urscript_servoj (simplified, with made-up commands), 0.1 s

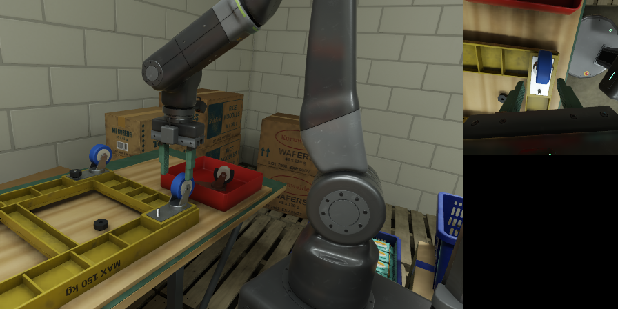R joints -24 20 105 0 54 90, 422 87 151, 0 0 -100, -92 -39 0, 55. Torso joints 464. Base. Camera -125 479 413, 66 -69 -30, -70 -71 8
servoj([-0.4111, 0.3537, 1.8385, 0.0009, 0.9448, 1.5775])
rq_move(128)
set_torso([0.464])
set_base([0.000, 0.000, 0.0000])

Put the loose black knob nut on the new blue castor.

servoj([-0.4472, 0.3242, 1.7390, 0.0025, 1.0748, 1.2204])
rq_move(135)
